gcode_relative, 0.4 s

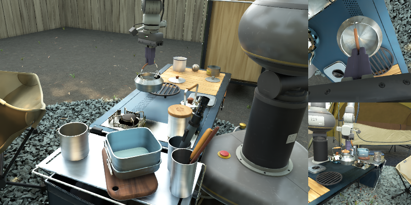R 437 283 530, 0 0 -100, 90 44 0, 3. Camera -530 702 832, 82 -38 -42, -40 -91 4

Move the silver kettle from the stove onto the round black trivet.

G91 G1 X53.7 Y-56.4 Z-8.7 A0.0 B0.0 C0.0 S0.0
